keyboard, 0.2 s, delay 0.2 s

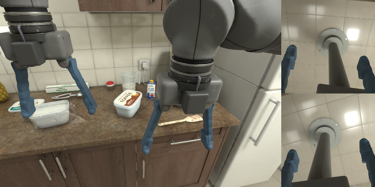R 80 252 221, 0 100 0, 100 0 9, 124. L -180 189 263, 0 100 0, 100 0 9, 124. Camera 543, 0 49 87, 100 0 0

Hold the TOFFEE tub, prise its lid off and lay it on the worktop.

R> a3 f2 w8 L> d1 f6 w10 i1 e1
